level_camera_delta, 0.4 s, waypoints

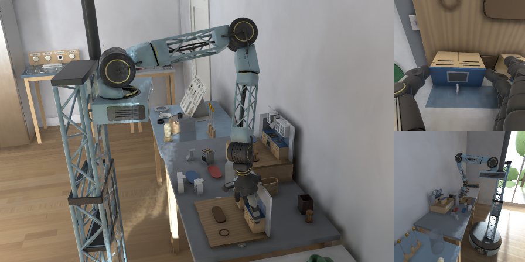R 194 950 1351, 17 98 5, -20 -1 98, 107, tips 0 -69 176, 30 94 176, 0 61 178, -30 96 176. Base. Camera 1046, -1 40 92, 100 3 0

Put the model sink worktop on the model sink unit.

R500499500500500500503t500499500i500500500m500501500r500500500 B500500500
